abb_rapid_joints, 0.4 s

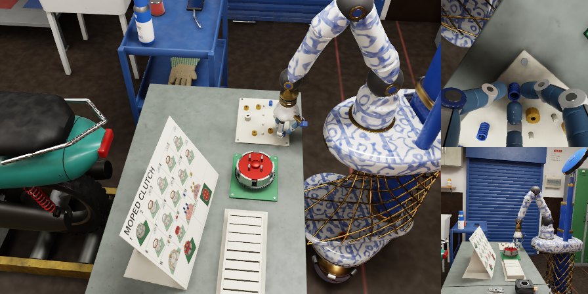R joints -3 24 -15 139 18 19 -23, 355 -54 34, -1 0 -100, 100 -8 -1, 18, tips 0 -18 145, 14 8 145, -14 8 145. Torso joints 506. Base. Camera 735 972 1212, -9 -64 -76, -99 15 -1
MoveAbsJ [-3.0,23.9,-14.6,138.7,17.9,19.3,-22.6], vmax, fine, tool0;
g_MoveTo 17.8;
Set_thumb [0.0,-18.5,145.1];
Set_index [14.4,8.0,144.7];
Set_middle [-13.7,7.9,145.0];
Set_torso [506.4];
Set_base [0.0,0.0,0.0];

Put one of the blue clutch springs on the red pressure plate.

MoveAbsJ [-2.6,24.1,-14.2,138.9,18.3,18.7,-22.9], vmax, fine, tool0;
g_MoveTo 23.5;
Set_thumb [0.0,-19.4,146.9];
Set_index [16.1,9.4,146.3];
Set_middle [-16.4,9.6,146.6];
Set_base [-0.2,0.0,0.0];
